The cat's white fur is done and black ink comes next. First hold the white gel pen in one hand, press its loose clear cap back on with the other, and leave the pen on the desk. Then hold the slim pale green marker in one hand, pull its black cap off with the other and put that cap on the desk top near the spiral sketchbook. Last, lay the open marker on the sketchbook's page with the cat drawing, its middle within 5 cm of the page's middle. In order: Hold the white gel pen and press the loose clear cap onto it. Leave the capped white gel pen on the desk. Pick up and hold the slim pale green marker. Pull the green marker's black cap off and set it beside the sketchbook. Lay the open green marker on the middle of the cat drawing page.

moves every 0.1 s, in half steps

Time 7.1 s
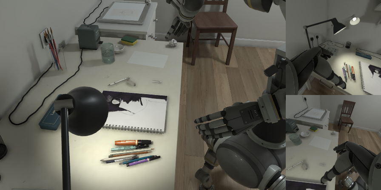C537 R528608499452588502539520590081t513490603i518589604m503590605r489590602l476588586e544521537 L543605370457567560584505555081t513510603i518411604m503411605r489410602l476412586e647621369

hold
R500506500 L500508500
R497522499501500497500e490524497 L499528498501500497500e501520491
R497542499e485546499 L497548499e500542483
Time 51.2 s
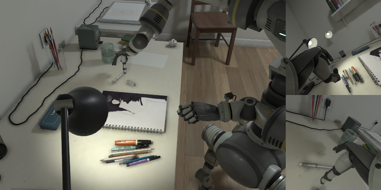C537 R470666527479596485439499579081t513489603i520588605m505589606r492534555l482533550e543574551 L532638403435574516576564512014t514479591i514442591m505463562r491466556l482467550e631616340

R499498496
Rt500501500i500499500e494492496 Le501498502
R502500489503494501500t500504502i500495501m500496500
R505500477508486504500t500507501i500493500m500493499
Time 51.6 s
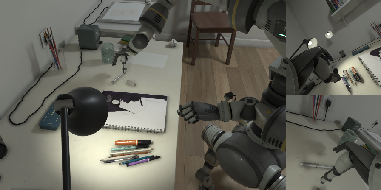C537 R470666526478596485438498578081t513491604i520584606m505588606r492534555l482533550e542573550 L532638403435574516576564512014t514479591i514442591m505463562r491466556l482467550e631616340

R507492453513474508500t500510501i500492500m500490500
R511488433518464511500t500510500i500494499m500489500
R512486420523458511500i500493499m500489500
R512488413525454512500t500504499i500492500m500489500
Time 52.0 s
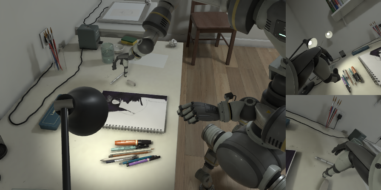C537 R472663513474596492422484560059t513503606i520575606m505575605r492534555l482533550e542576550 L532638403435574516576564512014t514479591i514442591m505463562r491466556l482467550e631616340

R514488411524450513500t500504499i500490500m500489500
R515488410521448512500t500507500i500489500m500489500
R514488413518448511500t500510500i500489500m500489500
R514490411516448509500t500510500i500489500m500489500
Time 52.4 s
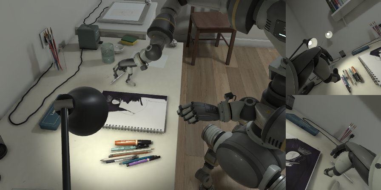C537 R474661494468595497408470524039t513510605i520561606m505561605r492534555l482533550e542584549 L532638403435574516576564512014t514479591i514442591m505463562r491466556l482467550e631616340

R514490411515448507500t500510500i500494500m500495500
R514492411515446507500t500510500i500494500m500495500
R514492411515446506500t500511500
R514494413514446504500t500506499i500494499m500495499
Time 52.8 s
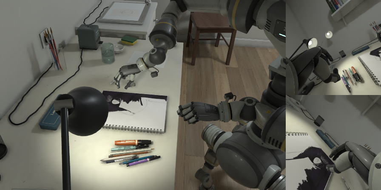C537 R477659475465593495408464483019t513522605i520553606m505553606r492534555l482533550e542591548 L532638403435574516576564512014t514479591i514442591m505463562r491466556l482467550e631616340

R512494411513446502500t500501500i500499500m501499500
R512494411513446502500t500502500
R512494411513444500500t500508498i499497499m500497499
R512496413512444498500t500503500i500501500m499500500
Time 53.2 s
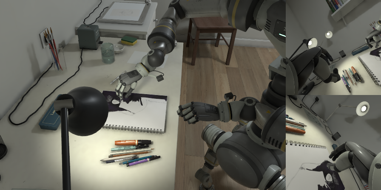C537 R480657456467594490423467445012t513527604i520551605m506551605r492534555l482533550e540597543 L532638403435574516576564512014t514479591i514442591m505463562r491466556l482467550e631616340

R512496413513446495500i500501500m500501500
R512496411513446495500
R510496412513446494500t500499500
R509498415514446491500
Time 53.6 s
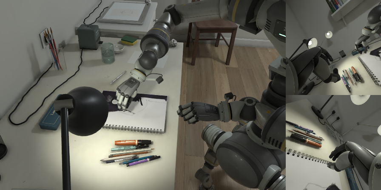C537 R483657437475596488451477416012t513527605i520552605m505552605r492534555l482533550e532601533 L532638403435574516576564512014t514479591i514442591m505463562r491466556l482467550e631616340

R509500416515446488500
R509500416514448487500
R509500416515448482500
R510502418515450482500
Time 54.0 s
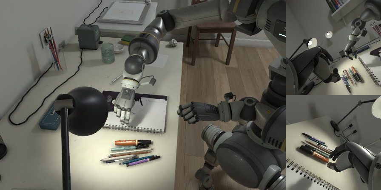C537 R485657419489599492485490402012t513527604i520552605m506552605r492534555l482533550e523601515 L532638403435574516576564512014t514479591i514442591m505463562r491466556l482467550e631616340

R509508429514456485500
R508516444511464488500
R505522465506476492500e492508439
R503524484
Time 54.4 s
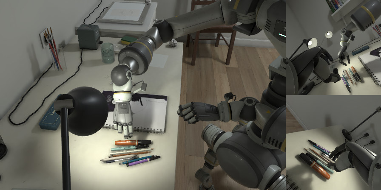C537 R487660407500600498511498401012t513527604i520552605m506552605r492534555l482533550e519604497 L532638403435574516576564512014t514479591i514442591m505463562r491466556l482467550e631616340

R501518496502498499500
R502510499
hold
R499502503500500500500
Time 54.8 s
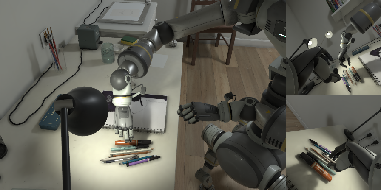C537 R487662406500600499512499401012t513527604i520552605m506552605r492534555l482533550e519605496 L532638403435574516576564512014t514479591i514442591m505463562r491466556l482467550e631616340

R498500501
hold
hold
R500504500
R500512500
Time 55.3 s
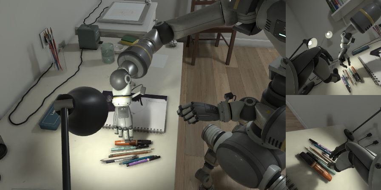C537 R487663406500600499512499401012t513527604i520552605m506552605r492534555l482533550e519605496 L532638403435574516576564512014t514479591i514442591m505463562r491466556l482467550e631616340

R500524500
R500532500500498500500
R500536500
R499532498
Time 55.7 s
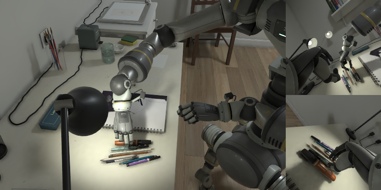C537 R487669406501600499513499401012t513527604i520552605m506552605r492534555l482533550e521608494 L532638403435574516576564512014t514479591i514442591m505463562r491466556l482467550e631616340

R500526500
R500520500
R500518500
R499514498
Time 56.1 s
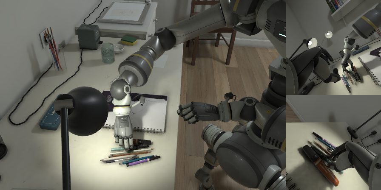C537 R487674406500600499513499401012t513527604i520552605m506552605r492534555l482533550e522610492 L532638403435574516576564512014t514479591i514442591m505463562r491466556l482467550e631616340

R500514500
R500514500
R500512500
R500508500
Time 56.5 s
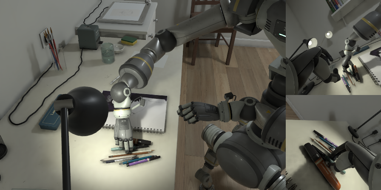C537 R486676406500600499513499401012t513527604i520552605m505552605r492534555l482533550e522612492 L532638403435574516576564512014t514479591i514442591m505463562r491466556l482467550e631616340

R503510501
hold
hold
R500510500i500499500m500499500
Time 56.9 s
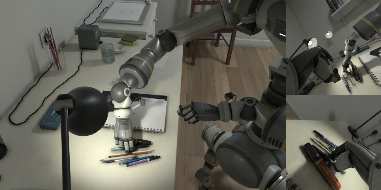C537 R487676406500600499513499401012t513527604i520552605m505552605r492534555l482533550e522612492 L532638403435574516576564512014t514479591i514442591m505463562r491466556l482467550e631616340

Rt500504500i500495500m500496500
Rm500495500
Ri500494500m500495500
Rt499502500i500498500m500499500
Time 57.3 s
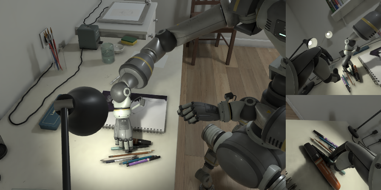C537 R486676406500600499513499401009t513527605i520548606m506548606r492534555l482533550e522612491 L532638403435574516576564512014t514479591i514442591m505463562r491466556l482467550e631616340

Rt500506498i499497498m500498498
Rt500511497i499495498m499497498r500500498l501501498
Rt500514495i499494497m499495497
Rr500500497
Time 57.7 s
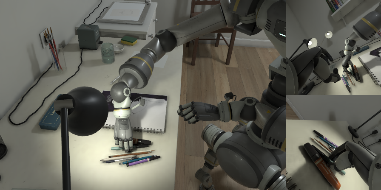C537 R486676406500600499513499401007t513528605i520548605m505548605r492534554l482533548e522612491 L532638403435574516576564512014t514479591i514442591m505463562r491466556l482467550e631616340

Ri499494498l500500498
Rm500496499r500500498
Rr500500498l500500498
hold
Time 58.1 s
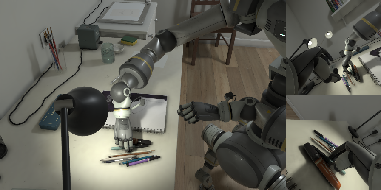C537 R486676406500600499513499401007t513528604i520547605m505548605r492534551l482533546e522612491 L532638403435574516576564512014t514479591i514442591m505463562r491466556l482467550e631616340

Rr500500498l500501498
hold
Rt500514496i499493498m500495498r500501498l500501498 Lt500499500i500501500
R502506499t501521492i498490496m500492496 L496500499499498498500t500498499i500502499
R502502499 L494498500499496498500t500499500i500501500
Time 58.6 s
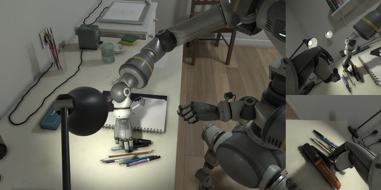C537 R486676406500600499513499401006t513528604i520547605m506547605r492534548l482535543e522612492 L531638403435575515576564512012t514478590i514443591m505463562r491466556l482467550e631616340

R502492499t502522492i497490496m499491496r500501499 L489494499500492500500
R503478501498500501500 L487492500498490501500
R503464503495506504500 L484496501497488499500
R507458508492514507500 L482498502497486499500
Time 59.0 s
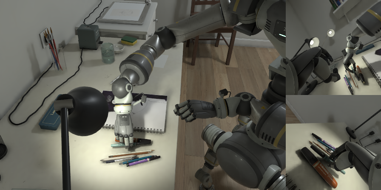C537 R487670406498600497510497401006t513529605i519547606m505547605r492535548l482535543e521610495 L528636403434575509575564517013t514478591i514443591m505463562r491467556l482467550e627617342

R517458511489526512500e498474562 L482502502497486499500
R524460515484536514500 L482506502498486501500
R529460517481540513500 L482510502498486501500
R532464519481544511500 L482514502498486501500
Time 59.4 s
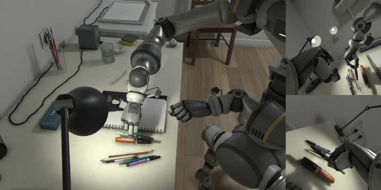C537 R492662409486598487485485402006t513529605i519547606m505547605r492535548l482535543e522605509 L524638403434575501573564524013t514478591i514443591m505463562r491466556l482467550e622621346

R531464515481546507500 L484516501498486501500
R531466515483548500500 L485520501500486500500
R529470517484550497500 L485520501500488500500
R529476517487550492500 L486520503498492501500e485508518
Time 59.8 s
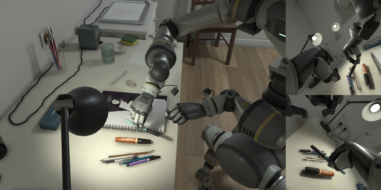C537 R498655413480596481452474416005t513529605i519547606m505547605r492535548l482535543e528610518 L521642403434575494570564530013t514478591i514443591m505463562r491466556l482467550e619625352

R527480518488550489500 L486516503498494501500
R527482516491550486500 L489512504
R527488516492548482500 L491510505
R526492514492544482500 L491508503
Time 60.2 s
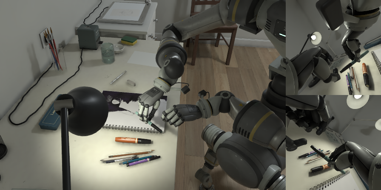C537 R504651416485597480423476441005t513529605i519547606m505547605r492535548l482535543e533617519 L519644404434575493570565531013t514478591i514443591m505463562r491466556l482467550e617626354

R521498512495534487500 L492508503
R514498510497522491500 L494506502
R508500504498512494500
hold
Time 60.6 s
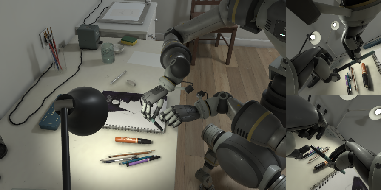C537 R507650418488597480414479454006t513529605i519547606m505547605r492535548l482535543e535620518 L518645404434575493570565531013t514478591i514443591m505463562r491467556l482467550e616626355

R500500500
hold
hold
L497504503
L494508506
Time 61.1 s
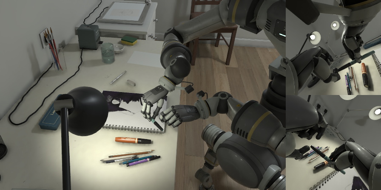C537 R507650418488597480414479454006t513529605i519547606m505547605r492535548l482535543e535620518 L517645405434575493570565531013t514478591i514443591m505463562r491466556l482467550e616626355

L488516508
L484522510497500499500
L481524507
L482522502
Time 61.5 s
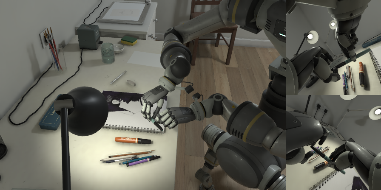C537 R507650418488597480414479454006t513529605i519547606m505547605r492535548l482535543e535620518 L514649406434575492570565530013t514478591i514443591m505463562r491466556l482467550e614628358

L487516498
L493510498e494496500
hold
L497502499
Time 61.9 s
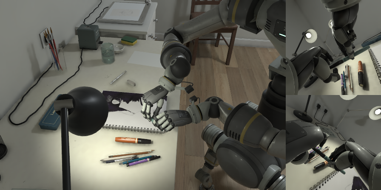C537 R507650418488597480414479454006t513529605i519547606m505547605r492535548l482535543e535620518 L512652406434575492570565530013t514478591i514443591m505463562r491466556l482467550e613628359

hold
hold
Li500501500
Lt501496500i501504500
Li501505500
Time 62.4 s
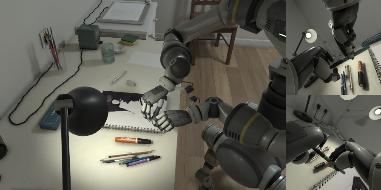C537 R507650418488597480414479454006t513529605i519547606m505547605r492535548l482535543e535620518 L512652406434575492570565530010t514476591i515445592m505463562r491467556l482467550e613628359

Lt500496500i500505500
Li500505500
Lt500498500i500505500
Lt500498500i500505500
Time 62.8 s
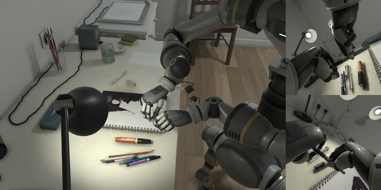C537 R507650418488597480414479454005t513529605i519547606m505547605r492535548l482535543e535620518 L512652406434575492570565530003t514473591i515451592m505463562r491466556l482467550e613628359

Lt500498500i500505500
Lt500499500i501505500
Lt501497498i501503498
Lt501492495i502507494m500500498r500500498l500500498
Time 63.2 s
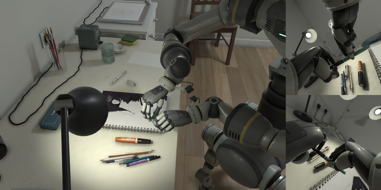C537 R507650418488597480414479454006t513529605i519547606m505547605r492535548l482535543e535620518 L512652406434575492570565530001t515472591i516454592m505463562r491467556l482467550e613628359

Lt501487493i502510492m500500497l501500498
Lt501489494r500500497
Lt501488494i502512493m500500497l501499498
Lr500500498
Lm500500497r500500498l500500498
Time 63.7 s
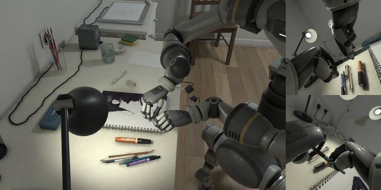C537 R507650418488597480414479454006t513529605i519547606m505547605r492535548l482535543e535620518 L512652406434575492570565530000t514471590i516454592m505463557r491466552l482466546e613628359

hold
Lm500500498r500500498l500500498
Lm500500498r500500498
hold
L502500499m500499498r500499498l500499499
hold
R498502501 L503500497
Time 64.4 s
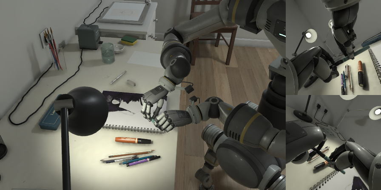C537 R507650418488597480414479454006t513529605i519547606m505547605r492535548l482535543e535620518 L512652406434575492570565530000t515471590i516454592m505462553r492466548l482466544e613628359

R499502503 L502500495
R497500503 L502500493
R498500505 L504498492
R494500506 L506498487500500500500
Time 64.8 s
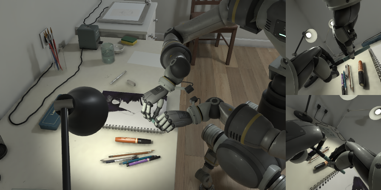C537 R507650418488597480414479454006t513529605i519547606m506547605r492535548l482535543e535620518 L513652405434575492570565530000t515471590i516454592m505462553r492466548l482465544e614628359

R493502509 L511498482
R496502508t502521491i499490496m499490495r499501499 L514496478
R497502510 L516496471
R497500510 L512496475
